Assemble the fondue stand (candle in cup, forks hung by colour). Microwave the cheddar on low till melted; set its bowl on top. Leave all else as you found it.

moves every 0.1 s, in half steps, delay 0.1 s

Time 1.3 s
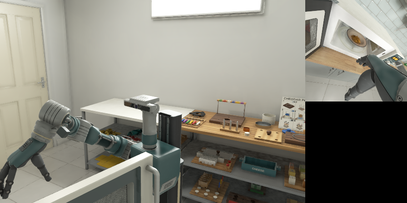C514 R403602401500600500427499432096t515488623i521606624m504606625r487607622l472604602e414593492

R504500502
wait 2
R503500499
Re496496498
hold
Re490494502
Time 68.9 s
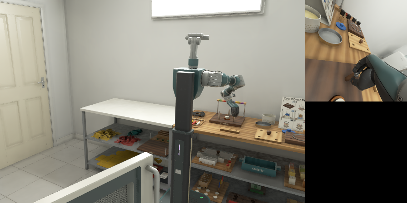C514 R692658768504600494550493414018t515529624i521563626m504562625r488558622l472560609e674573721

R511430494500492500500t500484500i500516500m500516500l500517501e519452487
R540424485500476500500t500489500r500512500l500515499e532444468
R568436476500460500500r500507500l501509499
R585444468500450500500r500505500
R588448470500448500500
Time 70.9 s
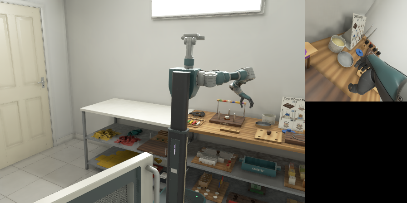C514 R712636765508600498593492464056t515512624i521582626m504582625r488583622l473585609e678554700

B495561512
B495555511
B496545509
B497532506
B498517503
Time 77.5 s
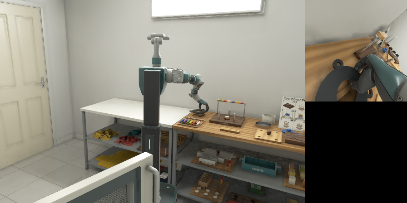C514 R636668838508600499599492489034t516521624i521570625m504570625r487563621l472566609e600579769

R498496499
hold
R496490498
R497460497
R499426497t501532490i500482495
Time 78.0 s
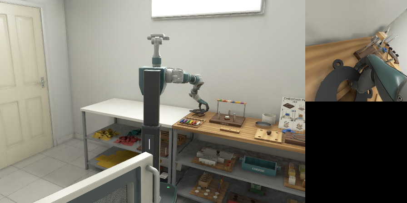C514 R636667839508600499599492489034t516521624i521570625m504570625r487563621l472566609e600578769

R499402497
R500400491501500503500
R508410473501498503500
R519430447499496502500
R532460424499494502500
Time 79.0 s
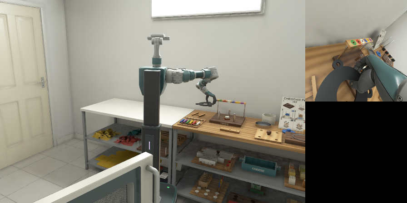C514 R648642812506600500600494497033t516521625i522569625m504570625r487563621l472566609e624558740

R547500416499490502500
R560502426498490504500e522514413
R576502444498490504500
R588502461499492502500
R595500475499490502500
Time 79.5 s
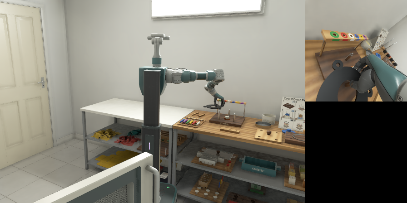C514 R664643794505600500600495506033t514522624i522569625m504571625r487564622l472566609e630560717

R596502478499490502500
R596500478501490503500
R591502478501492503500
R574512481500492500500
R551520488500494500500
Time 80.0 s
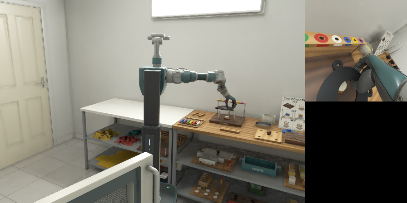C514 R689645788503600500599497514033t514522624i522569625m504571625r487564622l472566609e630562714

R525516494
hold
Rt503532490r501497499
hold
hold
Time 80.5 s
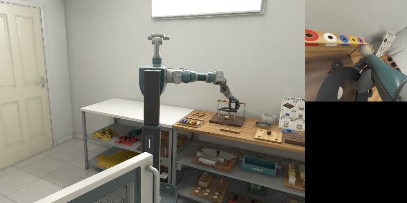C514 R694648787503600500599497516033t514521624i522569625m504570625r488564622l472566609e630564717

hold
hold
R494496499
hold
hold
R496496498
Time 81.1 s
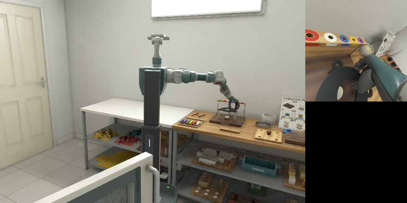C514 R694648787503600500599497516033t515521625i522569625m504570625r488564621l472566609e630564717

hold
R496498498
R496502498499504502500
R496506498499506502500
R495508498
R495512498
R497514497
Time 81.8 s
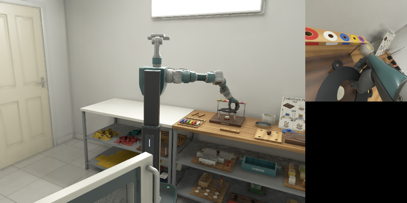C514 R694650787503600499599498514033t515521625i522569625m504570625r488564621l472566609e630565719

R497510497
hold
hold
R494496499
hold
R496502498500500500500t501517496i499491498m500495498r500499500
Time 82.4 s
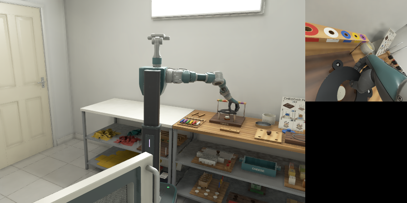C514 R694653787503600499599498514033t515521625i522569625m504570625r488564621l472566609e629566720

R497508497t499500500i500499500m500499500r500499500
R496508498t500499500i500501500m500501500r500501500l500501500
R495500498t500499500i500502500m500502500r500502500l500502500
Rt500499500i500503500m500503500r500503500l500503500
R497496497t500498500i500503500m500503500r500504500l500504500
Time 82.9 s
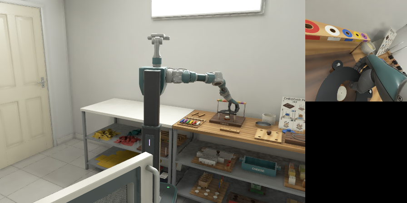C514 R694655787503600499599497514038t515519625i522571626m504572626r488565622l472567609e629567721

Rt500493499i500508500m500508500r500512500l500512500
R496494498t500495500m500506500r500512500
R496474498t500497500i499505500r500510500l500509500
R496440498l500504500
R492412499500502500500t500501500e505466474
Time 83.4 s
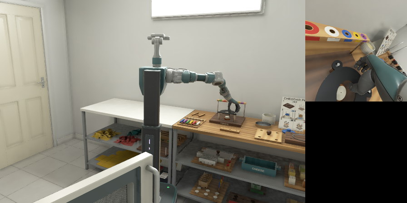C514 R694653787502600499599498514051t515513625i522579626m504579626r488578622l472580609e629566720

R484398497500504500500
R460418502500508500500
R426460508503516503500
R402496513503522503500
R392514515503524503500
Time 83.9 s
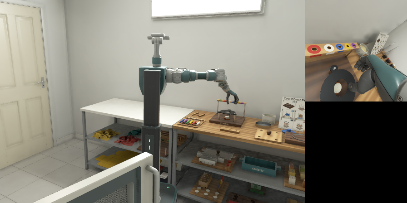C514 R686633788502600500600498507051t515514625i521580626m504580626r488580622l472581609e630559712

R390520514505522504500
R391522512504522506500
R391522512504524506500
R390522514505524504500
R390522514505524504500
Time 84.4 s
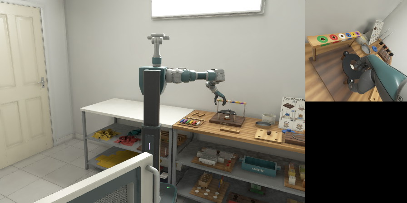C514 R659638792499600504599502486051t515514625i521580626m504580626r488580622l472581609e630560715

R391520512504524506500
R391520512504524506500
R393520513505522504500
R393520513505522504500e485494563
R393520513504524506500
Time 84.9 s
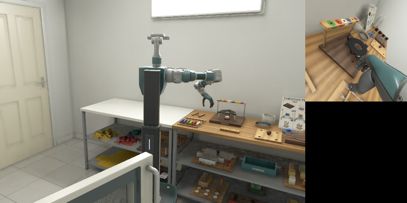C514 R631644797496600509594507465051t515514625i521580626m504580626r488580622l472581609e628562727

R393518513503524503500
R392522510503524503500
R393522513505524504500
R393522513504522506500
R393520513504522506500
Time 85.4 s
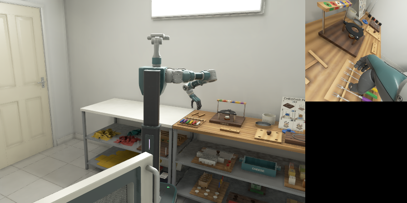C514 R603650801495599513584511446051t515514625i521580626m504580626r488580622l472581609e621565745

R391520512505524504500
R396520512505522504500e456520559
R406518510505520504500e457520551
R432512509503516503500
R466506502
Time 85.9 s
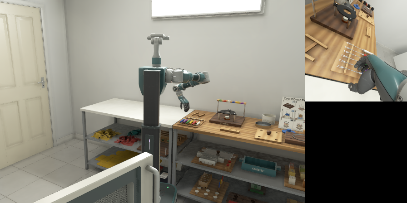C514 R577655805495598518571517432051t515514625i521580626m504580626r488580622l472581609e611571760

hold
hold
hold
hold
hold
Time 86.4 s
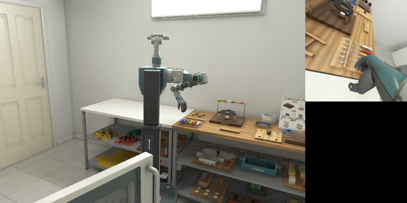C514 R573656805494598519568518429051t515514625i521580626m504580626r488580622l472581609e609573762

R499498502
hold
hold
hold
B499498501
B494493504
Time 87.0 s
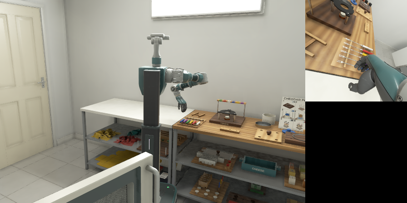C514 R573656806494598519568518429051t515514625i521580626m504580626r488580622l472581609e609572762

B488485508
B481476512
B476468516
B471461520
B467455523
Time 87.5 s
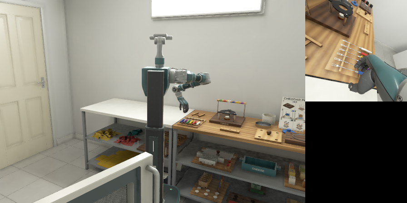C514 R577656797493598519571518432051t515514625i521580626m504580626r488580622l472581609e614572756

B463451525
B461448527
B460446528
B460445529
R498500499 B460446528
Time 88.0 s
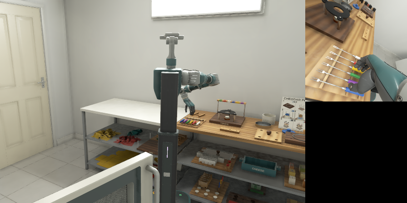C514 R589656779492598518577518439051t515514625i521580626m504580626r488580622l472581609e629572742

B461449527
B463452525
B467456523
B472462520
B477469517
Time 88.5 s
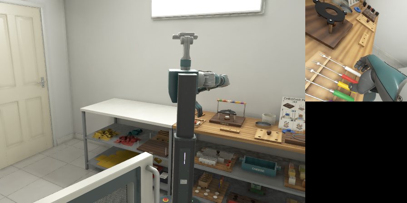C514 R602656761490598517583518446051t515514625i521580626m504580626r488580622l472581609e645573728

B482476513
B487484509
B493492504
hold
hold
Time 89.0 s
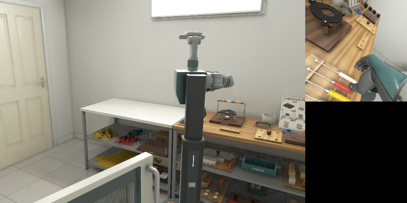C514 R607656755489598517584518449051t515514625i521580626m504580626r488580622l472581609e652573723

hold
hold
hold
R498518499t500504500i500496500m500496500r500496500l500496500
R496540500t500510500i500490500m500490500r500490500l500491500
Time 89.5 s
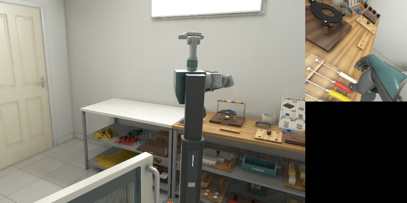C514 R607656756489598517584518449051t515514625i521580626m504580626r488580622l472581609e653572723

R496550500t500512500i500488500m500488500r500488500l500488500
R498542499t500512500i500488500m500488500r500488500l500489500
R501524498t500504500i500493500m500494500r500495500l500495500
R499508497t500504500i500496500m500496500r500496500l500497500
Rt500503499i500497499m500498499
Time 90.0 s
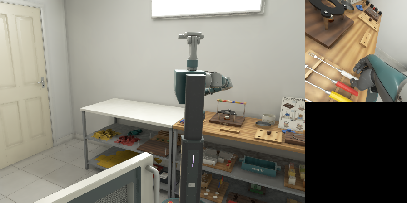C514 R606666756489598517584518449023t515527625i521565626m504565626r488565622l472568609e650578723

Rt501510497i500494498m500496498r500499500
R496502498t500501500i500499500m500499500
R496516500t500499501i500502501m500501501
R495530502i500503501
R495532502m500501500
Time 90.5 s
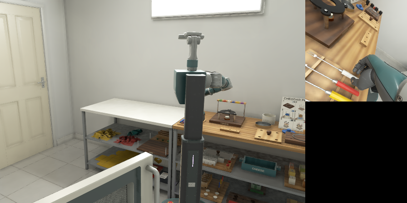C514 R606668756489598516584518449018t515530624i521563626m504563625r488564622l472567609e649579724

R497524503
R497518501
R497514501
hold
hold
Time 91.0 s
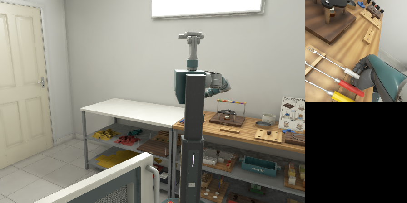C514 R606674757489598517584518449019t515530625i521563626m504564625r488564622l472567609e647582724

hold
Rt500506500i500494500m500495500r500495500l500494500
hold
Rt500506500i500494500m500495500r500494500l501494500
Rt500503499i500498499m500499500r500493500l501494500
Rt501508497i500496498m500499499
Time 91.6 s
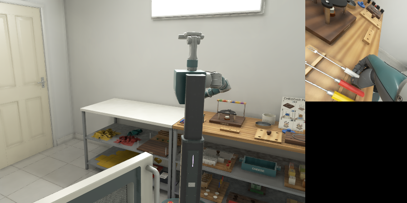C514 R606674757489598517584518449012t515532625i521559626m504560626r488559622l472560609e647582724

Rt501510497r500498499
R501478498502502501500t500510497i500494498m500498499r500498499l500498500
R503442497504506506500t499508498
R514420493506516516500r500499500
R529424489509528528500
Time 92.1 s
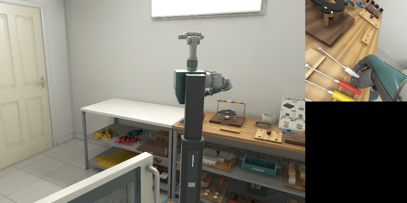C514 R606667757487597519582521447011t516533625i521560626m504559625r487557622l473556610e650580723

R539436487510536535500
R541442488511540538500
R538444489513540539500r500498499
R538444489513540539500
R539444487513538539500
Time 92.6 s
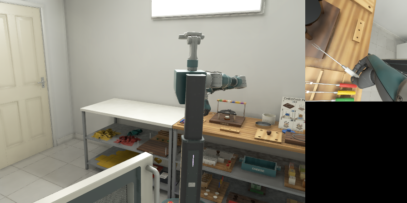C514 R616650755466586537549550429011t516533625i521560626m504559625r487557622l473555610e672572705

R537444486513538539500
R537446486513540539500
R537446486513540539500
R536446488513538539500
R535446490513538539500
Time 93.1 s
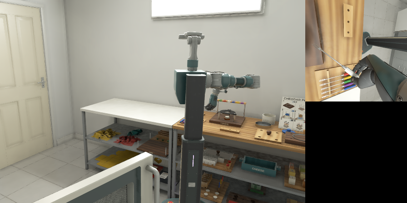C514 R626635753456566561501568427011t516533625i521560626m504559625r487557622l473555610e687567679

R539446496513538539500t498508498
R547444508513538539500
R554448527511538538500
R562450548510536535500
R569454562511534534500
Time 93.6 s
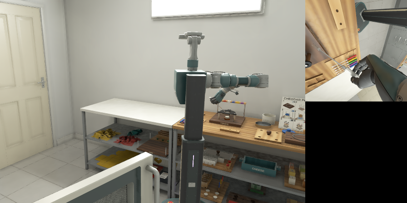C514 R639620756462544582454567442011t515533625i521560626m504559625r487557622l473555610e691562658

R569454566512532532500
R569454566512532532500
R566454567512532532500
R566454567510532531500
R566454567510532531500
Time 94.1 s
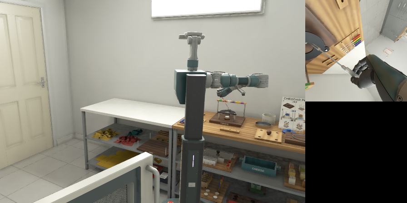C514 R658608775478526594422553467011t515533625i521560626m504559625r487557622l473555610e691562659

R566454567513532530500
R566454567513532530500
R566454567510532531500
R566452567510532531500e494504543
R563454568510532531500
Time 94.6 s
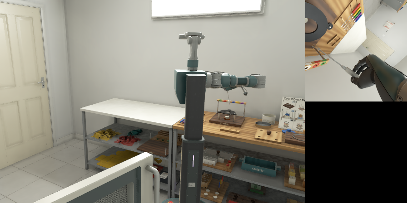C514 R678596793500514599405530496011t515533625i521560626m504559625r487557622l473555610e690564667

R563450568513534530500
R563454568510534531500
R566452567510532531500
R554476555509526524500
R530520531507516514500
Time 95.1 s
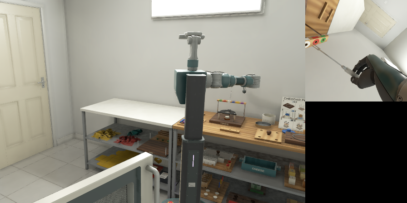C514 R697584812525508596403502525011t515533625i521559626m504559625r487557622l473555610e687566680

R510540511504508506500
R500524500
hold
hold
hold
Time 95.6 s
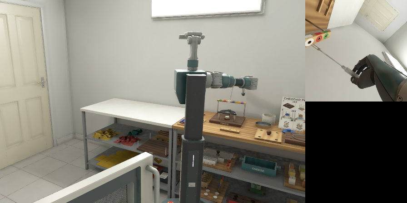C514 R700589815530507595405497530011t515533625i521559626m504559625r487557622l473555610e684570685

hold
hold
R495498498
hold
R495496496
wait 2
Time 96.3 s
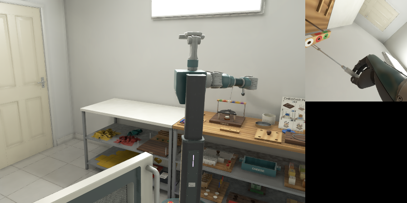C514 R699589815530507595405497530011t515533625i521559626m504559625r487557622l473555610e684570684

R497506501
R498514504502500501500
R495516506
R494512508
R494510508
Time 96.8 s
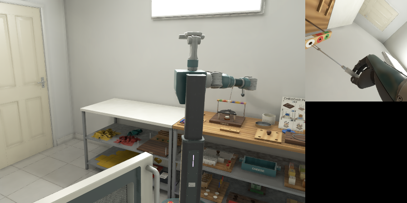C514 R699591816530507595405496530011t515533625i521559626m504559625r487557622l473555610e684572686

R495508506
R496508500
R495506496
hold
hold
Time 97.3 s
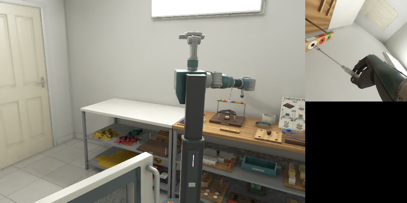C514 R699594818530507595405496530011t515533625i521559626m504559625r487557622l473555610e682573688

hold
R492508499
R489520500
R489528500
R490526498
R493516497
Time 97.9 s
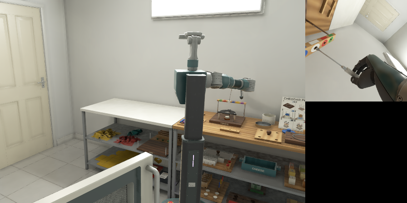C514 R698598818530507595405496530011t515533625i521559625m504559625r487557622l473555610e682575689

hold
R497498497
hold
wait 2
R495516498501500498500
R490538498500500496500
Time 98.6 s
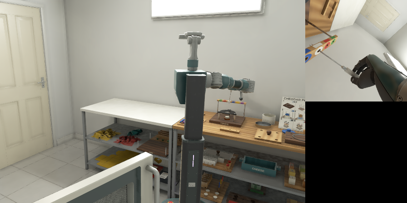C514 R697601818530507595405496530011t515533625i521559625m504559625r487557622l473555610e681576689

R483562499498500490500
R481574498498502486500
R486570498499502488500e482530520
R490558498
R495544498499500497500
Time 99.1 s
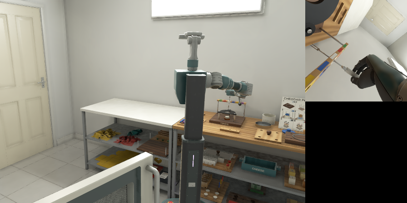C514 R694616818531506595405504531011t515533625i521559625m504559625r487557622l473555610e678583691

R495536496
R497518497
hold
hold
hold
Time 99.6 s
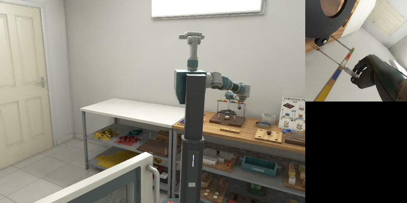C514 R694624819531506595405505531011t515533625i521559625m504559625r487557622l473555610e676587694

hold
hold
R498496495
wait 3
R495508496t498507498i500497499m500499500
R495516496t499502500i500499500m500499500r500499500
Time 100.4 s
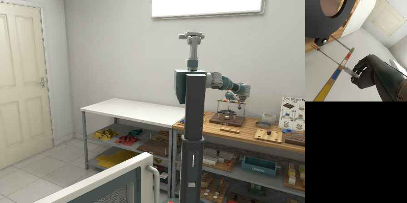C514 R694624818531506595405505531011t515533625i521559625m504559625r487557622l473555610e676586694

Rt500499500i500501500m500501500r500501500l500501500
Rt500499500i500501500r500502500l500502500
R496496494t500498500i500502500m500503500r500503500l500503500
R494496489501498498500t500498500i500503500m500503500r500503500l500503500
R482496463500496496500t500497500i500503500m500503500r500503500l500503500
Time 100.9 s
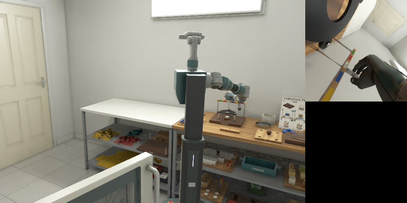C514 R694626818531506595405505531016t515531625i521561626m504561625r487560622l473558609e675588694

R466496439498490490500r500505499l500507500
R453502435494480480500t500500499l500507500
R444514448493468468500r500502500
R439524461491462463500
R437526465489462462500
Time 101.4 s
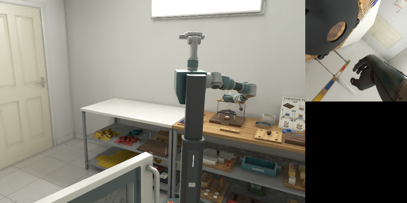C514 R683628805515506599404524513019t515529624i521564626m504563625r487565622l472566610e683583683

R438522463489462462500
R439520461489462462500
R440522462489464462500
R440522464489464462500
R440522464489462462500
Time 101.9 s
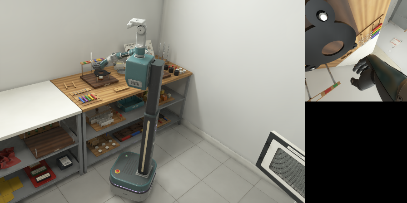C532 R380763824403516516495555416019t515530624i521564626m504563625r487564622l472566610e495704807

R516520431533462476500
R516520431533462476500e482474502
R514520429533464478500e478476501
R514522429533464478500e472480501
R515522427533462478500
